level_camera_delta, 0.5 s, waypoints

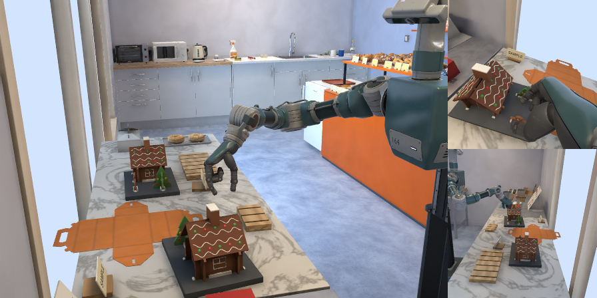R -10 457 1119, 17 90 -40, -96 7 -26, 23, tips 15 21 124, 16 73 126, 6 44 74, -10 40 66, -22 39 59. Base. Camera 630, -1 29 96, 100 2 0

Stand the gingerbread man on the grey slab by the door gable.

R531462501500500500502t500499500i500501500m500500500r500500500l500500500
